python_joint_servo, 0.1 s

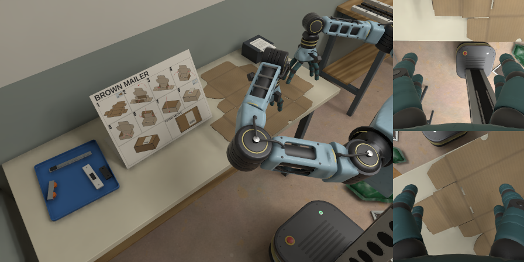R joints 89 35 -81 87 101 -98 -14, 489 -122 931, -15 14 -98, 39 92 7, 112, tips 19 -66 131, 19 66 131, -19 66 131, -19 -66 131. L joints 108 56 -91 117 -74 98 -28, 404 196 983, 0 0 -100, 0 -100 0, 112, tips 19 66 131, 19 -66 131, -19 -66 131, -19 66 131. Torso joints 612. Base. Camera -35 801 1720, 53 -38 -75, -60 -80 -2
right.servo_j([1.560, 0.614, -1.412, 1.514, 1.759, -1.702, -0.251])
right.gripper.move(0.112)
right.move_thumb(0.019, -0.066, 0.131)
right.move_index(0.019, 0.066, 0.131)
right.move_middle(-0.019, 0.066, 0.131)
right.move_ring(-0.019, -0.066, 0.131)
left.servo_j([1.887, 0.982, -1.583, 2.049, -1.299, 1.710, -0.485])
left.gripper.move(0.112)
left.move_thumb(0.019, 0.066, 0.131)
left.move_index(0.019, -0.066, 0.131)
left.move_middle(-0.019, -0.066, 0.131)
left.move_ring(-0.019, 0.066, 0.131)
torso.move(0.612)
base.move(0.000, 0.000, 0.000)

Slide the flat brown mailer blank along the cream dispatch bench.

right.servo_j([1.528, 0.639, -1.393, 1.433, 1.806, -1.687, -0.168])
